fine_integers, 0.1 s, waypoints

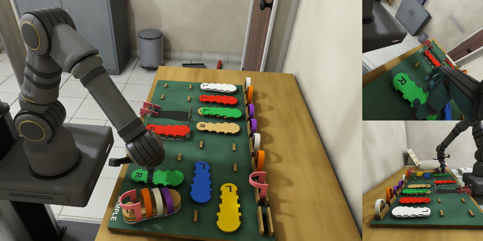R 358 -31 52, 0 0 -100, 1 100 0, 31, tips 13 9 91, 13 69 91, 5 37 62. Base. Camera 488 -570 650, -8 79 -61, 99 10 1
35849,-3061,5192,-83,-31408,-75,3091,1269,948,9078,1283,6939,9132,513,3659,6223,0,0,0

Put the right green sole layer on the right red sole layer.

35870,-3260,5192,-88,-31400,-38,3111,1281,926,9066,1273,6948,9106,516,3665,6178,38,-65,-8
